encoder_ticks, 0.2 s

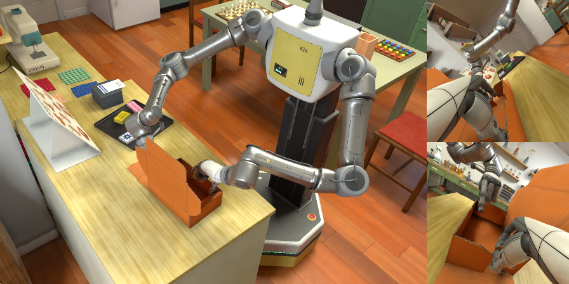R joints 51 39 -51 79 101 -52 -46, 689 -93 39, -3 27 -96, 26 93 25, 0, tips 19 44 122, 20 60 123, 7 49 67, -11 47 59. L joints 37 38 -43 105 79 -49 -36, 609 33 72, 15 -34 -93, -11 93 -36, 59, tips 10 -1 135, 16 -105 136, 7 -47 78, -11 -43 70. Torso joints 789. Camera 1231 710 1096, -52 -53 -67, -74 68 4
2629,2487,1470,2942,3202,1454,1530,0,19,44,122,20,60,123,7,49,67,-11,47,59,2469,2478,1564,3244,2952,1493,1636,59,10,-1,135,16,-105,136,7,-47,78,-11,-43,70,789

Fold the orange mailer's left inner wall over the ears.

2626,2472,1473,2906,3221,1438,1510,1,20,58,116,22,47,115,7,49,68,-11,46,60,2462,2462,1551,3257,2813,1497,1791,51,9,-8,136,16,-94,138,7,-47,77,-11,-44,69,788
